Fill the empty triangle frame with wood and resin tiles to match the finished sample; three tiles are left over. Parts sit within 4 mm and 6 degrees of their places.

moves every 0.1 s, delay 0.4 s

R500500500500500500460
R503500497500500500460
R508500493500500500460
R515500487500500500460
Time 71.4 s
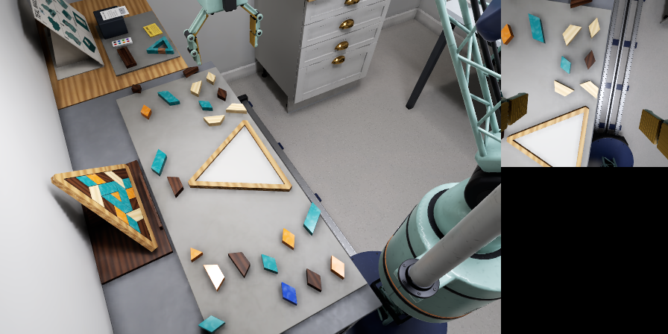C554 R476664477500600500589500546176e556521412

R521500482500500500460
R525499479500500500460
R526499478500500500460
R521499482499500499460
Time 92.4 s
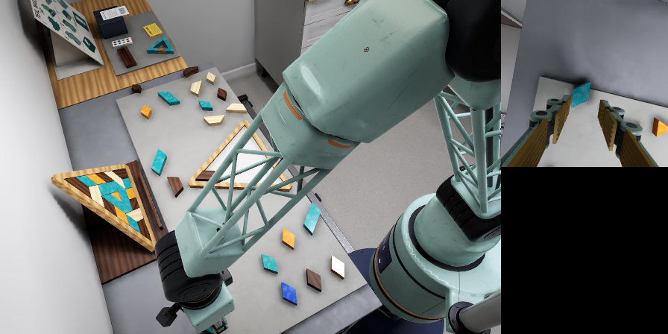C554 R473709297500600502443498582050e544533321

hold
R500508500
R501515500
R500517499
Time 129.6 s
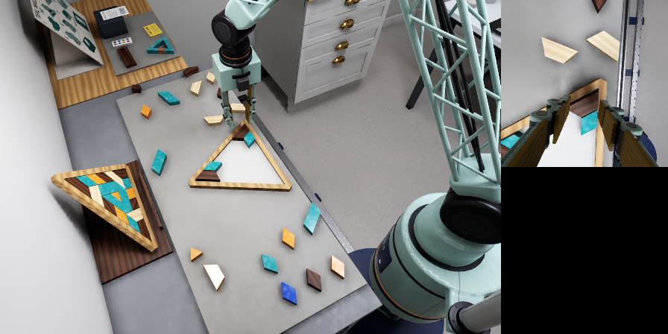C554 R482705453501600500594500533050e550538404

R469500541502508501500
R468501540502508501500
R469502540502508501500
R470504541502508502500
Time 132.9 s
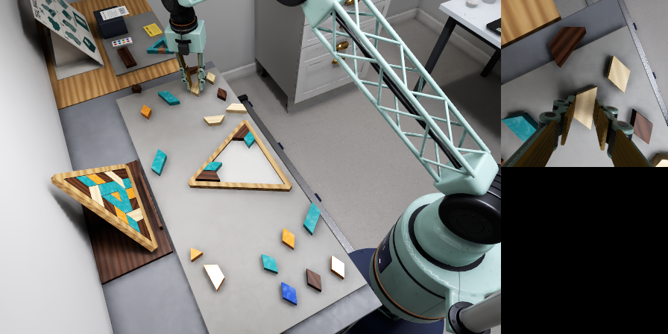C554 R440718507500600500600500491032e522583438

R503481490500497500500
R507480479500494500500
R511481464500493500500
R514485453500493499500
R516490448499492498500
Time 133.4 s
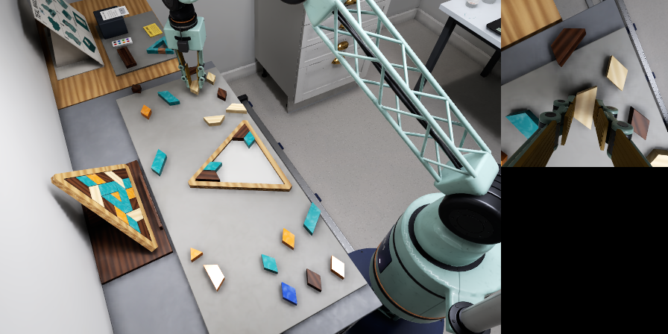C554 R440715506500600500600500491032e522582437

R517492447498492498500
R516494447498493498500
R516495447498493498500
R516496447498493499500
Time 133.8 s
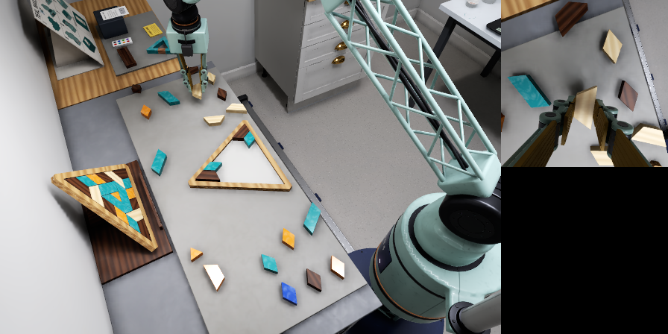C554 R446708490499600502600501502032e528568427

R516497448498493499500
R516498448498493499500
R516499448498493498500
R517499447498492498500
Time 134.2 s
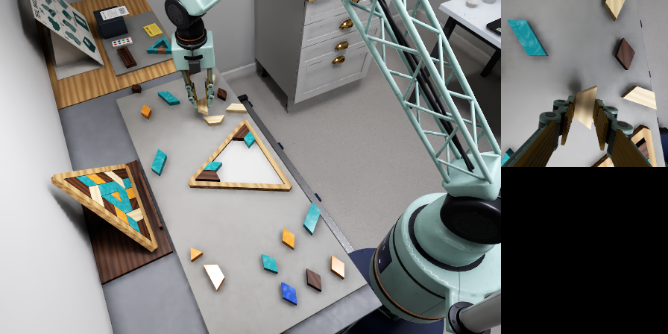C554 R454705464499600502599501514032e534551410

R516500447498492499500
R516501447498493499500
R516502447498493499500
R515503448498493499500
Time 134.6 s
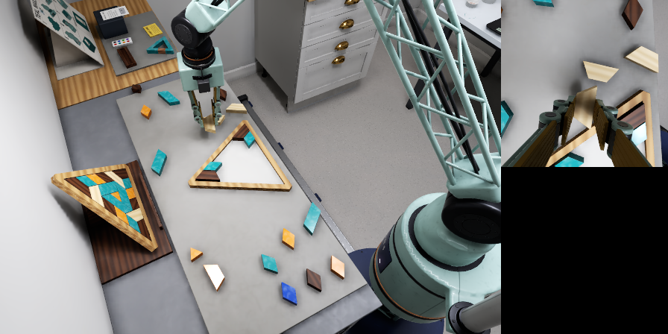C554 R461705442499600502597501525032e539542397

R515505450498493499500
R513507458498493498500
R510509468498493499500
R505510481497494499500
